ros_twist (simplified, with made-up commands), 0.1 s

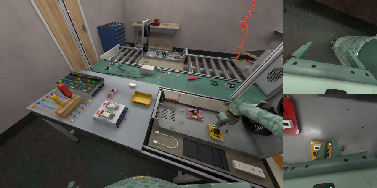R 422 -574 837, -1 1 -100, -2 -100 -1, 18. L 111 325 674, 37 -11 -92, -26 -97 1, 110. Base. Head -2 45. Camera 119 -3 1471, 71 -2 -71, -3 -100 0

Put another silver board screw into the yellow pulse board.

right_twist: {linear: {x: 0.000, y: 0.000, z: 0.000}, angular: {x: 0.00, y: 0.00, z: 0.00}}
right_gripper: {position: 0.018}
left_twist: {linear: {x: 0.000, y: 0.000, z: 0.000}, angular: {x: 0.00, y: 0.00, z: 0.00}}
left_gripper: {position: 0.110}
cmd_vel: {linear: {x: 0.000, y: 0.000}, angular: {z: 0.00}}
head: {pan: 0.00, tilt: 0.00}
